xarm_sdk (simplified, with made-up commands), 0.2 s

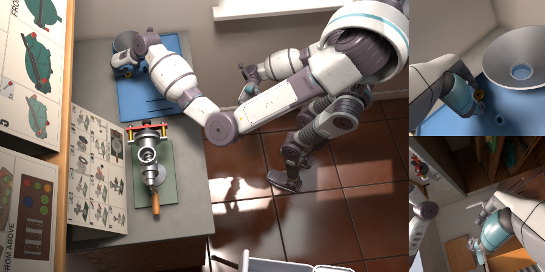R 286 129 762, -60 42 68, 13 89 -43, 20, tips 21 30 153, 22 87 155, 8 54 93. L 802 347 885, -1 -1 -100, -87 -48 1, 21, tips 21 -29 153, 23 -86 155, 8 -54 93. Base. Camera 56 1025 2225, 21 -39 -90, -87 -49 0
right.set_servo_cartesian([286.2, 128.8, 762.2, -32.4, -36.3, 12.1])
right.set_gripper_position(142)
right.move_thumb(21.4, 30.2, 152.7)
right.move_index(22.3, 86.9, 154.6)
right.move_middle(8.3, 54.0, 92.9)
left.set_servo_cartesian([802.4, 347.0, 885.2, 179.5, -0.1, -61.0])
left.set_gripper_position(149)
left.move_thumb(21.3, -29.1, 153.1)
left.move_index(22.6, -86.5, 154.9)
left.move_middle(8.4, -54.2, 92.7)
base.move(0.0, 0.0, 0.0)

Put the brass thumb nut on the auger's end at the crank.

right.set_servo_cartesian([286.4, 128.8, 762.2, -32.4, -36.3, 12.1])
right.set_gripper_position(141)
right.move_thumb(21.0, 30.2, 152.7)
right.move_index(21.7, 86.9, 154.3)
right.move_middle(8.0, 54.3, 92.7)
left.set_servo_cartesian([802.1, 347.5, 884.5, 179.4, -0.1, -61.0])
left.set_gripper_position(145)
left.move_thumb(21.4, -30.5, 153.1)
left.move_index(22.6, -85.6, 155.1)
left.move_middle(8.4, -54.2, 92.8)
